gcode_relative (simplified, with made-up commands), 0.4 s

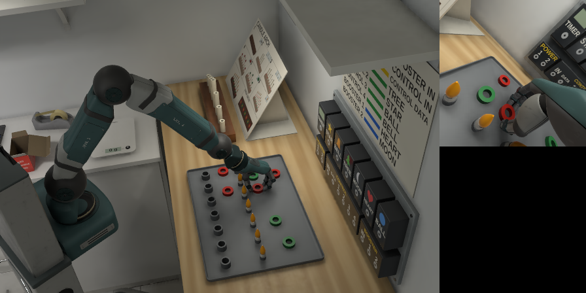R 538 -280 19, 0 0 -100, 85 -53 0, 28, tips 15 25 124, 23 69 125, 6 67 125. Base. Camera -260 -1078 1131, 49 59 -64, 73 -68 -7

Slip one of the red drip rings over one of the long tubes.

G91 G1 X6.4 Y11.6 Z31.8 A-0.1 B-0.4 C1.6 S12.6
M100 (thumb) 0.2 0.4 0.5
M100 (index) 0.7 -0.7 0.0
M100 (middle) 0.0 -0.4 -0.2
